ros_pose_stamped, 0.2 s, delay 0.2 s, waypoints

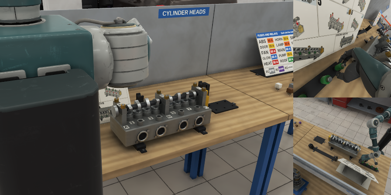R 599 -251 52, 1 1 -100, 44 -90 -1, 33, tips 15 23 124, 24 71 126, 6 71 126, -10 40 66, -21 39 59. Base. Camera -388 34 640, 79 -45 -42, -49 -87 3
pose: {position: {x: 0.5991, y: -0.2514, z: 0.0522}, orientation: {x: -0.974, y: -0.226, z: -0.006, w: 0.005}}
gripper: {position: 0.0334}
thumb: {thumb_x: 0.0147, thumb_y: 0.0226, thumb_z: 0.1244}
index: {index_x: 0.0241, index_y: 0.0707, index_z: 0.1259}
middle: {middle_x: 0.0059, middle_y: 0.0713, middle_z: 0.1257}
ring: {ring_x: -0.0101, ring_y: 0.0401, ring_z: 0.0661}
little: {little_x: -0.0211, little_y: 0.0391, little_z: 0.0595}
base: {forward: 0.0000, left: 0.0000, turn_left: 0.000}

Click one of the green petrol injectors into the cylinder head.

pose: {position: {x: 0.5988, y: -0.2506, z: 0.0518}, orientation: {x: -0.974, y: -0.226, z: -0.006, w: 0.005}}
gripper: {position: 0.0203}
thumb: {thumb_x: 0.0147, thumb_y: 0.0286, thumb_z: 0.1244}
index: {index_x: 0.0241, index_y: 0.0626, index_z: 0.1260}
middle: {middle_x: 0.0059, middle_y: 0.0643, middle_z: 0.1257}
ring: {ring_x: -0.0101, ring_y: 0.0401, ring_z: 0.0662}
little: {little_x: -0.0207, little_y: 0.0392, little_z: 0.0595}
base: {forward: 0.0000, left: -0.0002, turn_left: 0.000}
